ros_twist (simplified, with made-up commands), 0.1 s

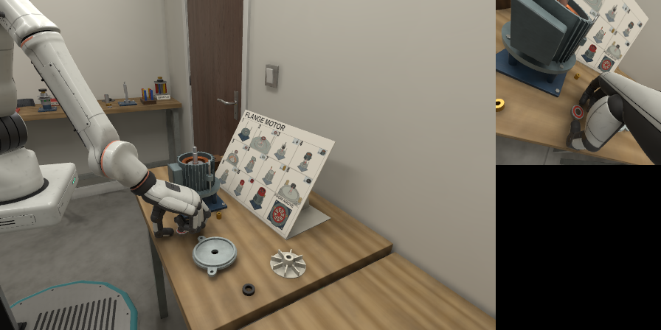R 508 -217 0, 2 0 -100, 100 0 2, 28, tips 23 32 155, 23 100 156, 9 62 106, -14 57 94, -30 56 84. Base. Camera 459 -889 512, 30 86 -41, 95 -32 3

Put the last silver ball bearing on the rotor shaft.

twist: {linear: {x: -0.006, y: 0.004, z: -0.014}, angular: {x: 0.00, y: 0.00, z: 0.00}}
gripper: {position: 0.027}
thumb: {thumb_x: 0.000, thumb_y: 0.000, thumb_z: 0.000}
index: {index_x: 0.000, index_y: 0.000, index_z: 0.000}
middle: {middle_x: 0.000, middle_y: 0.000, middle_z: 0.000}
ring: {ring_x: 0.000, ring_y: 0.000, ring_z: 0.000}
little: {little_x: 0.000, little_y: 0.000, little_z: 0.000}
cmd_vel: {linear: {x: 0.000, y: 0.000}, angular: {z: 0.00}}
